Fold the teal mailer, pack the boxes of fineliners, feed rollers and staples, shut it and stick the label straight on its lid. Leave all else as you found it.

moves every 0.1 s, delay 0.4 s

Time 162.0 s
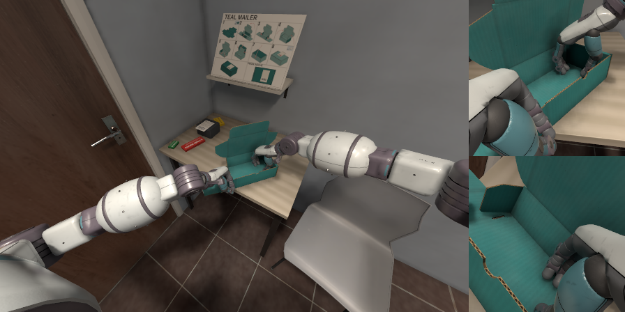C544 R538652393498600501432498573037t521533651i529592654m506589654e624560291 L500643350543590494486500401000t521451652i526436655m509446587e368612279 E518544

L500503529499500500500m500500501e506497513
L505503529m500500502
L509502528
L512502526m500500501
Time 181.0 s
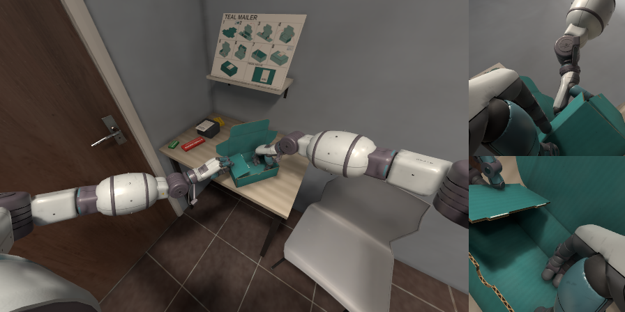C544 R539652394499600501432499573041t521529652i529590654m506590654e623561291 L497638377566551556447584486008t521462653i523422655m508445593e359589291 E518544

L506500505494498509500t500501500i500501500
L505501506493497510500t500492499i500505499m500500499e502516489
L507499503494498508500t500490499m500500497e503510495
L507499502496500505500e501492509
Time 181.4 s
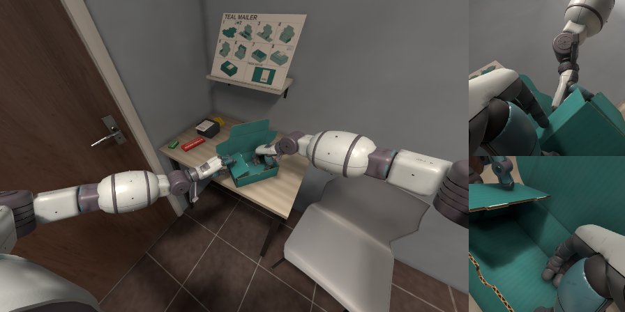C544 R539652394499600501432499573041t521529652i529590654m506590654e623561291 L499638378564554555444582484026t522475653i523412654m508445593e359589292 E518544

L504500504497499505500m500500497e498474520
L502503505496498505500e499470523
L503502506496498505500e500470523
L501503506496499505500i500501500e501470522
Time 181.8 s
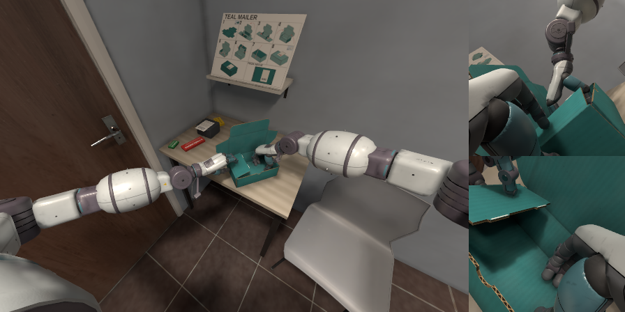C544 R539652394499600501432499573041t520529652i529590654m506590654e623561291 L501637379554566552435572476022t521473653i523415654m508445592e360593289 E518544

L502503506496498506500m500500499e503470522
L502503507495498507500t501494499e505469523
L503503506494498508500i500501500m500500499e507470523
L502504506496498507500m500500499
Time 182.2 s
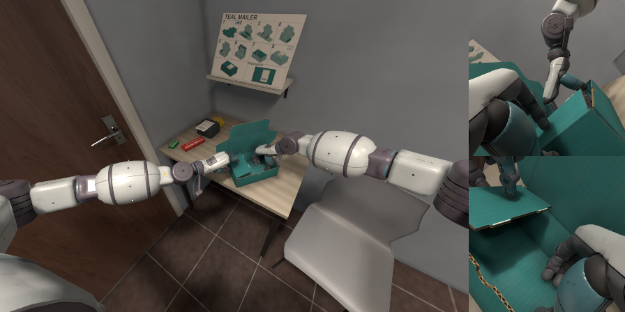C544 R539652394499600501432499574041t520529652i529590654m506590654e624561291 L502637379549572550431567472020t521472653i523417654m508445589e359582297 E518544

Lm500500498
hold
L500504505499500500500m500500498
Lm500500497
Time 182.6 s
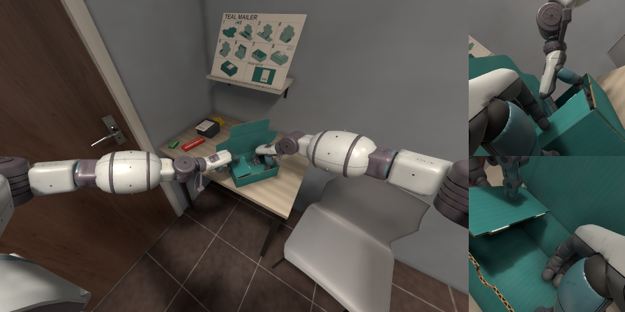C544 R539652394499600501432499574041t520529652i529590654m506590654e624561291 L502637379541579546426558467019t521471653i523418654m508445588e361570306 E518544

Lm500500497
Lt500495500m500500497
L500505506498499503500m500500501
L499508509495498507500m500500503
